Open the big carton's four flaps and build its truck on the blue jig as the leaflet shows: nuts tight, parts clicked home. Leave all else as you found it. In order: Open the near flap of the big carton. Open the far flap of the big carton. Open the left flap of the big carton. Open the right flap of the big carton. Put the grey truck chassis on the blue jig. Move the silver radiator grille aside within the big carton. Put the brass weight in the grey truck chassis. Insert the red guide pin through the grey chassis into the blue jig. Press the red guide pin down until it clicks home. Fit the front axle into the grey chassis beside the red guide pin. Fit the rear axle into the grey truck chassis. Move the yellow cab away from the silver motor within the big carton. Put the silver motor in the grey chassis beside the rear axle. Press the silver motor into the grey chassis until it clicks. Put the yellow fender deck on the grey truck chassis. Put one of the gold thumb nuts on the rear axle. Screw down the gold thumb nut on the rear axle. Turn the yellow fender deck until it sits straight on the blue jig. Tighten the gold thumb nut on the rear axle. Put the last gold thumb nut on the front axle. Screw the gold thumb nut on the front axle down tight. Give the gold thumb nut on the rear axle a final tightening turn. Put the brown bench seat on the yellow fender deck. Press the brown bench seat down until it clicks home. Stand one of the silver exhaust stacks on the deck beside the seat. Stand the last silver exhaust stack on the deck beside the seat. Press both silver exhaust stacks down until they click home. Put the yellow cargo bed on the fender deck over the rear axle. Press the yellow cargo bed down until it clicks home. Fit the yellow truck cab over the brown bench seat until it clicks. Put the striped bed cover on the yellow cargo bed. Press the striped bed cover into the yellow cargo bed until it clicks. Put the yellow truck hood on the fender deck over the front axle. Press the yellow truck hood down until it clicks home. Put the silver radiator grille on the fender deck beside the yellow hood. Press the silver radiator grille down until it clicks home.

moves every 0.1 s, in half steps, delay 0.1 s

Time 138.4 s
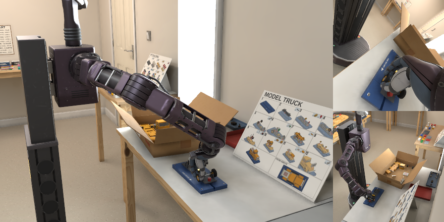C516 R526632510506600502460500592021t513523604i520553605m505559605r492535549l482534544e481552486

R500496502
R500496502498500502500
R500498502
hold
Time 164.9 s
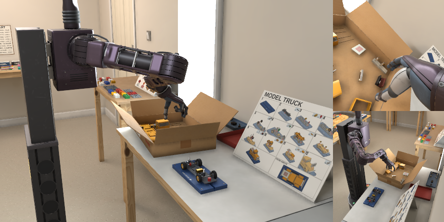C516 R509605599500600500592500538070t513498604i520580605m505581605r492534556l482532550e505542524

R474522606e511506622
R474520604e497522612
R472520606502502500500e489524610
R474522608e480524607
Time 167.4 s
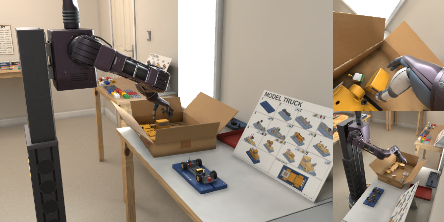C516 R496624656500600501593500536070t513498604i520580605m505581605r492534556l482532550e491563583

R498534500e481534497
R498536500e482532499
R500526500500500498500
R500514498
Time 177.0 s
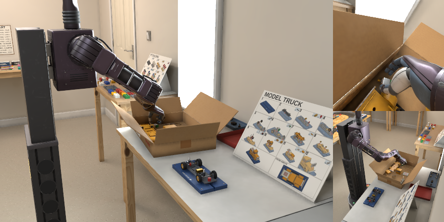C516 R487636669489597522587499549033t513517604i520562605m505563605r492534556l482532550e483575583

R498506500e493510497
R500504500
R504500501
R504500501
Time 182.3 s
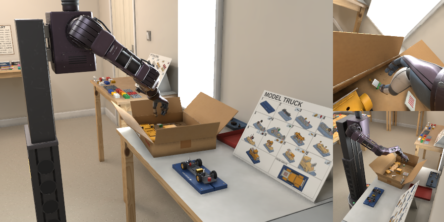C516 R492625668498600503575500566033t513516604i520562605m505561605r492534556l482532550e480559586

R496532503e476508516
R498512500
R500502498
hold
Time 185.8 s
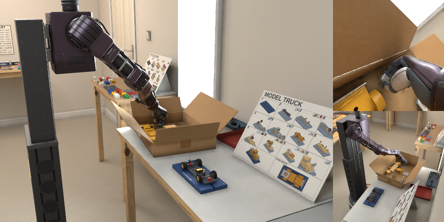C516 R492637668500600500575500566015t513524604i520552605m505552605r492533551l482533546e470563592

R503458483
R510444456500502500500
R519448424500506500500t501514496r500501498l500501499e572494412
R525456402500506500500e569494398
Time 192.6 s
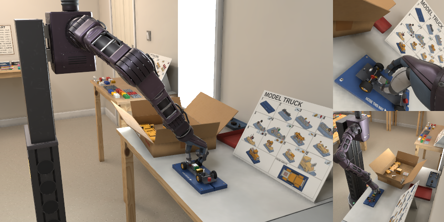C516 R526628533499600501592501540029t512519605i520560605m505560605r491534553l482534549e477535487

Rr500500502
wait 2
R500498500500500498500t500505500i500494500m500495500l501499501
R500496500
R498496500498500498500t500505500i500494500m500495500
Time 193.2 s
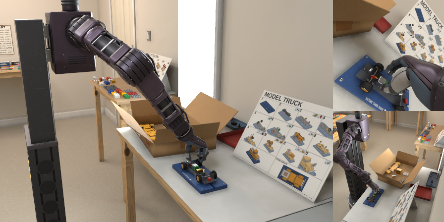C516 R526628533499600501592500540027t512519605i520559606m505559605r491534555l482534549e477535487

Rt500505500i500494500m500495500
Rt500504500i500494500m500495500
Rt500505500i500494500m500495500
Rt500505500m500495500
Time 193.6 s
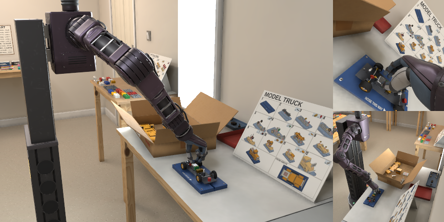C516 R526627533500600500592500540013t512526605i520551606m505552605r491533556l482533550e477534487

Rt500502500m500499500
Rt501508497i499495498m500496498r500500499l500500499
Rt500501500i500499500m500499500r500501500l500499500
Rt501508498i499497499m500496499r500500499l500500499
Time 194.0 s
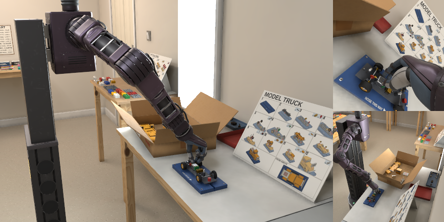C516 R526627533500600500592500540005t513530604i520547605m505548605r491533556l482533550e477534487

R498502500t501512496i499495498m500494498r500500498l500500498
R498508498t500499500i500502500m500500501r500500501l500501500
R498512498t499495502m500502501r500500501l500500501
R498510500
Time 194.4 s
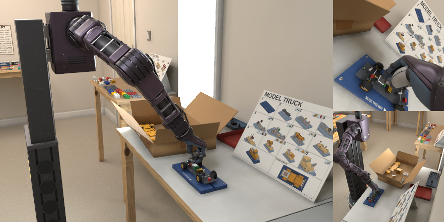C516 R526628532500600500592500540000t513537603i520544605m505544604r492534554l482533548e477535487

R498508502t500497501
R500506502
R498508502
R498512500m500501501
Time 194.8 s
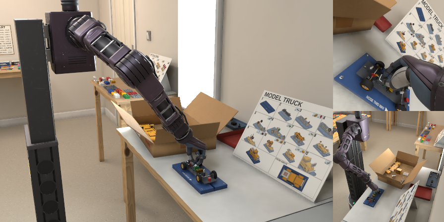C516 R526629532500600500592500540003t512531605i520547605m505546605r492534556l482533550e477536487

R498514500m500502501
R498518500t501501500
Ri501501501
R498518498
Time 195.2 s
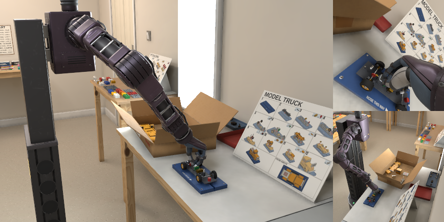C516 R526630532501600500592499540003t512530605i520546604m505546604r492534556l482533550e477537487

Rt501502500m501503502
Ri501503502m501504502
R496512501t501503500
R496500503i500504502
R497492505t501503499
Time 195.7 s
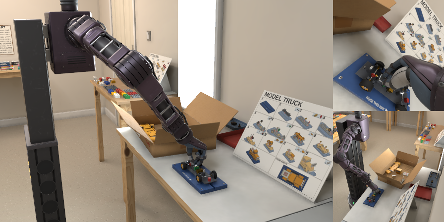C516 R526630532501600500592499540003t513531605i520545605m506547605r492534556l482533550e477536487

R499486506t500500499
R501486504i500500499m499500500
R498490502t499498500i500499499m499498499
hold
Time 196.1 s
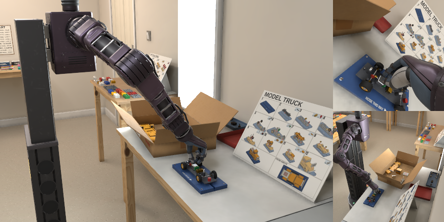C516 R526628532500600500592500540004t513533604i520549607m506549606r492534556l482533550e477535487

hold
R500498502i500499500
R500498502
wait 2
R497476519t500488501i500512500m500512500
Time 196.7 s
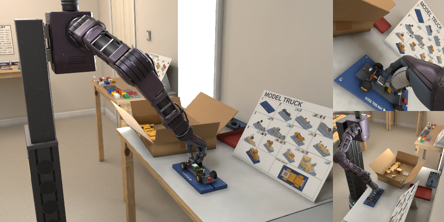C516 R526627532500600500592500540003t513531604i520547606m505548605r492534556l482533550e477534486

R497452539t500476500i500523500m500523500
R495440564500502500500t500467500i501534500m500532500
R492436581i500526499m500525499
R491436589500502500500
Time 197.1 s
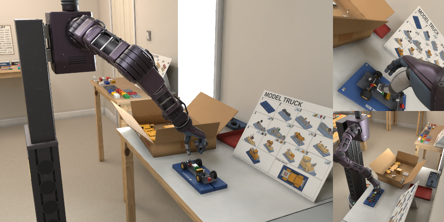C516 R525619540500600500592500539043t513512605i520567606m505568606r492534556l482533550e477532486

R492436591
R490440591500502500500e536502532
R486444594e540508540
R481454597500502500500e541518548
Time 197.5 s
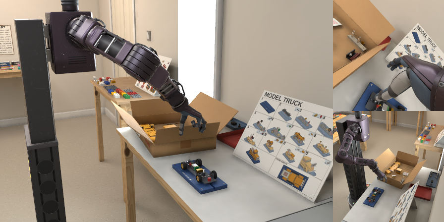C516 R524606558500600500593500538073t512497604i520582605m505582605r492534556l482533550e483532491

R473464600500502500500e543528561
R465478602500502500500e546532575
R459490603500502500500e541540582
R455504599500502500500
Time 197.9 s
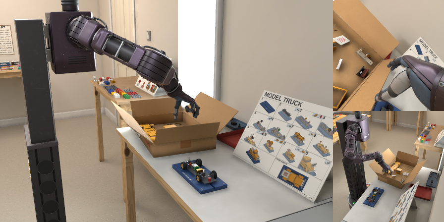C516 R518599578500600500593500536073t512497604i520582605m505582605r492534556l482533550e492537504

R448516597500504500500e536532599
R444526595e554484622
R445530591500502500500e562444641
R446534587e546440656
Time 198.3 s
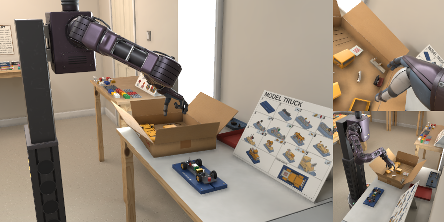C516 R508601598500600500594500534073t512497604i520582605m505582605r492534556l482533550e501542525

R446534585498502500500e521458655
R444534585500504500500e498476651
R444532587e481492635
R442532587500502500500e467508622
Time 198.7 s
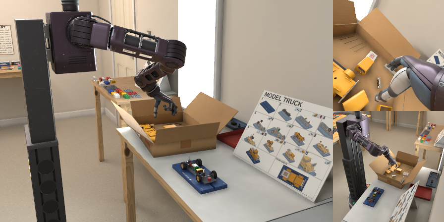C516 R497609616500600500595500532073t512497604i520582605m505582605r492534556l482533550e506533557

R440534588500502500500e456520609
R440534588500502500500e448530597
R446532583500502500500e445536581
R455534567e449542556
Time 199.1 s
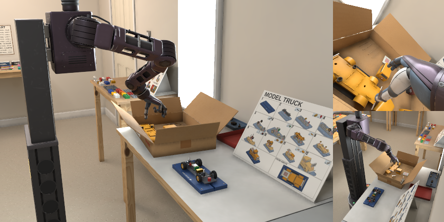C516 R486616634500600500595500531073t512497604i520582605m505582605r492534556l482533550e497537581

R468532546e459542532
R484522523e477530510
hold
R500502500
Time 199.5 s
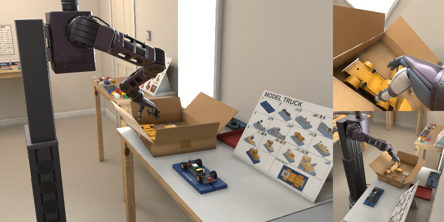C516 R479622645500600499595500530073t512497604i520582605m505582605r492534556l482533550e489544589

hold
R498500498500502500500
R498500498
hold
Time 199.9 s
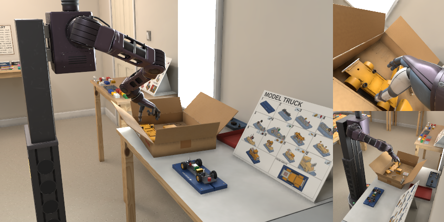C516 R479623645500600500595500530073t512497604i520582605m505582605r492534556l482533550e489545589

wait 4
R498500500
hold
hold
R498506500
R496514501500498500500e495516493
R496526501e490532488
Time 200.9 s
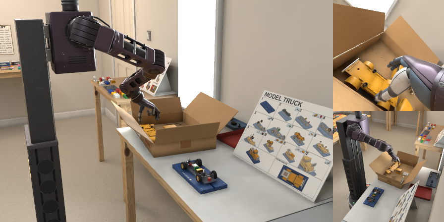C516 R479623645500600500596500529073t512497604i520582605m505582605r492534556l482533550e488545589

R498538498e485544482
R500546498e479548483
R500546500e477546484
R498538500e479538485
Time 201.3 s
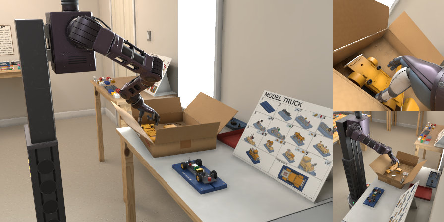C516 R478631645500600500595500530073t512497604i520582605m505582605r492534556l482533550e485554586

R498528498e484528489
R500516498
hold
hold
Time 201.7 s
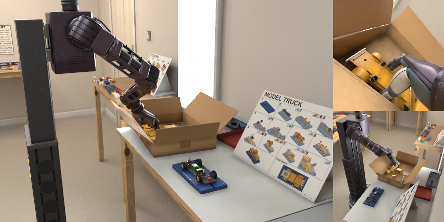C516 R478637644500600500595500530073t512497604i520582605m505582605r492534556l482533550e482560584

hold
Rt500505500i500494500m500494500
hold
Rt500505500i500494500m500494500
Rt500505500i500494500m500495500
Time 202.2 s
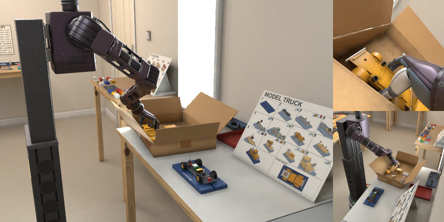C516 R478637644500600500595500530064t513501605i520577605m505577605r492534556l482533550e482560584

Rt500505500i500494500m500495500
Rt500505500i500494500m500495500
Rt500501500i500499500m500499500
Rt500510500i499496500m500497500r500500499l500500499
Rt501518499i499492500m500494499r500500497l501500498
Rt501523499i499490500m500491499
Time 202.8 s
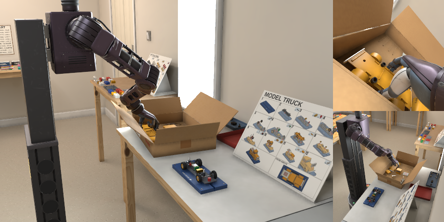C516 R478637644500600500595500530058t512503604i520573605m505574605r492534555l482533550e482560584

Rt501521499i499489500l501501498
Rt501521498i499487500m500489499r500500498l501500498
Rr500500498
Rr500500498l500500498
hold
R498494500t501522498r500500498l500500498
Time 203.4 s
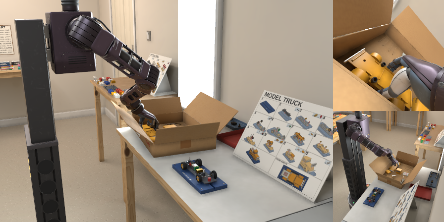C516 R478637644500600500595500530056t512504604i520573606m505573605r492533551l483533546e482560584

R501468496
R508438488e542450497
R522426464i500488499r500501498l500501499e564418493
R538430438500498500500e573408475
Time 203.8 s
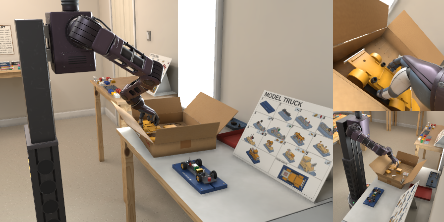C516 R480628643500600500595500530056t512504604i520573606m505573605r492533550l482533544e486555583

R547442421e568422447
R553450411498498500500e560440424
R557454407498498500500e552446414
R557456407e546444405
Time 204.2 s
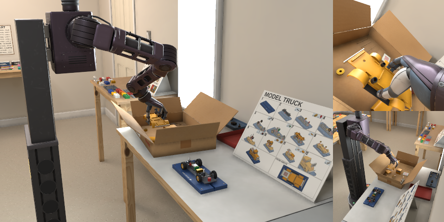C516 R490617626500600500595499532056t512504604i521572605m505573605r492534548l482534544e500539573

R555456409498498500500t502522498r500501499l500501499e538442402
R555456409498496500500e527442400
R555456411e518444393
R555456409500498500500e507442391
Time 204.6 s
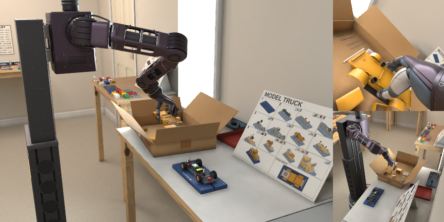C516 R502607607500600500594500534056t512504604i521572605m505573605r492535547l482535543e508527553

R555456409500498500500e495452377
R553460407r499501499e477476360
R548468404498498500500e459500359
R545476399e444504356
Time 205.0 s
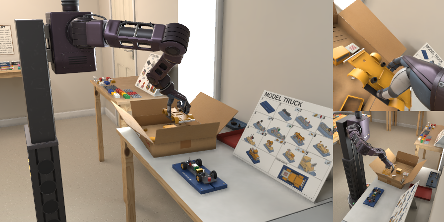C516 R514599588500600500594500535056t513504605i521572605m505573605r492536547l482535543e507519527

R540486393500498500500e435502373
R534496392500496500500e427504387
R528506392e424506402
R521516391500498498500e427500418
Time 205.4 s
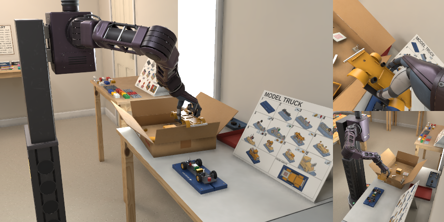C516 R522597565500600500593500537056t513504605i521572605m505573605r491536547l482535543e494519500

R517524389500498498500
R513528390
R511532392498498500500
R511538399
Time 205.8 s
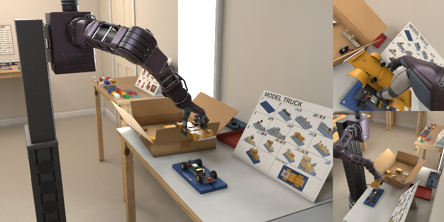C516 R526602542500600500592500539056t513504605i521572605m505573605r491536547l482535543e480519485

R508552419
R505566446500500498500
R504576475
R501576494500500500500
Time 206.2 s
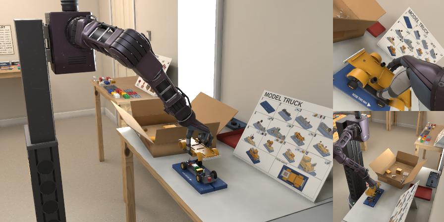C516 R528614526501600500592500539056t513504605i521572605m505573605r491536547l482535543e475521482

R500566502
R499550504
R498530502t503522498i498489499
hold
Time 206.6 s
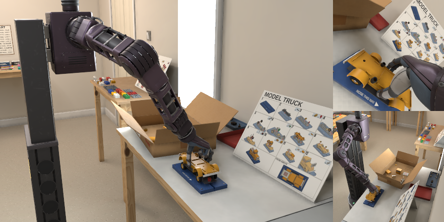C516 R528627526500600500592500540056t513504605i521572605m505573605r491536547l482535543e480529487

R498500502
R498498502
hold
Rt500523498
hold
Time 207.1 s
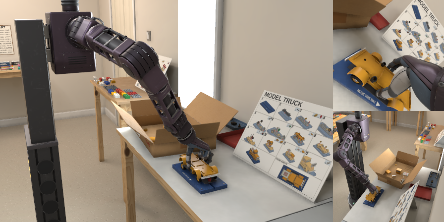C516 R528628526500600500592500539056t514504605i519573605m505572605r491536547l482535543e480530488

hold
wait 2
R500498502500498500500
hold
Rt499522498i500489499
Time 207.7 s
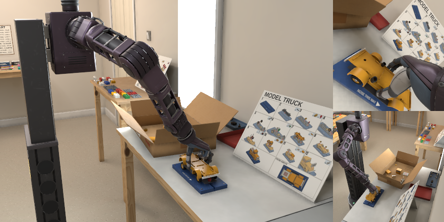C516 R528628526500600500592500540056t514504605i519573605m505572605r491536547l482535543e480530488

hold
hold
R501500504
R503500506498498498500
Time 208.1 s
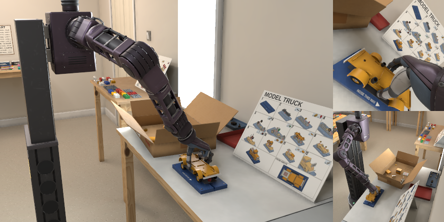C516 R528628526500600500592500540056t512504604i520572605m505573605r491536547l482535543e480530488

R503504504
R500506502
R498504502
R498502502500498500500
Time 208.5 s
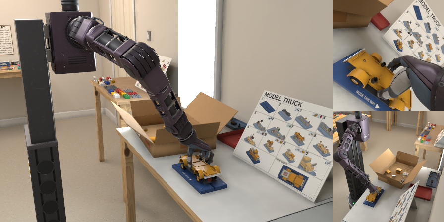C516 R529629527501600499591500541056t512504604i520572605m505573605r491536547l482535543e481531488

Rt502522498i499489500
R498500502
hold
hold
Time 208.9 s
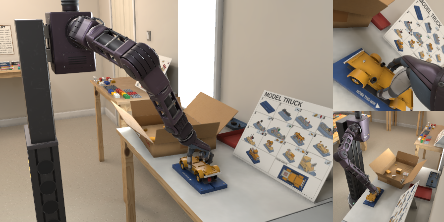C516 R529629527501600499591500542056t512504604i520573605m505573605r491536547l482535543e481531489

hold
R500492502
R498486502
R498484502
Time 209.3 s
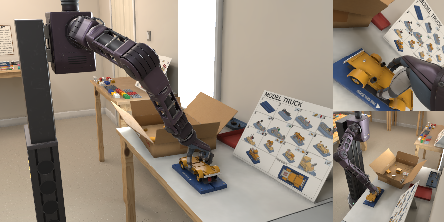C516 R529629527501600499591500542056t513504605i520573605m505573605r491536547l482535543e481531489

R500486500
R500490500
hold
R498496502
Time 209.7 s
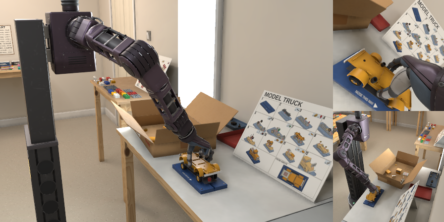C516 R529626527501600499591500542056t513504605i520573605m505573605r491536547l482535543e480529488

hold
hold
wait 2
R500504502500502500500
R498510502502504500500
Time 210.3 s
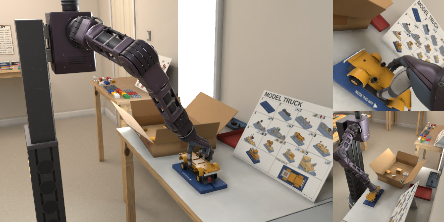C516 R528626527501600499591500542056t513504605i520573605m505573605r491536547l482535543e480529487

R498514502
R498514500
R500508500
hold
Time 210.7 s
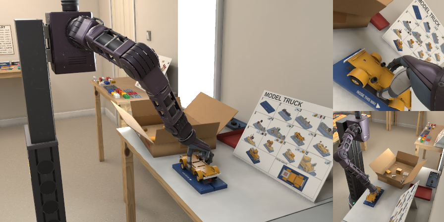C516 R528629527501600500592499540056t513504605i520573605m505573605r491536547l482535543e480531488

R498500502
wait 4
R498502502
R498506502
R500508502
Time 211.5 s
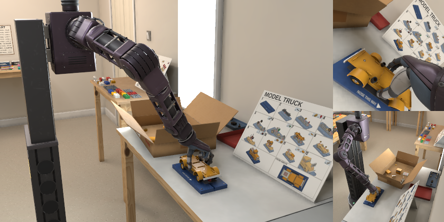C516 R528629527501600500592499540056t513504605i520573605m505573605r491536547l482535543e480531489

R500508502
hold
R498502500500500498500
hold
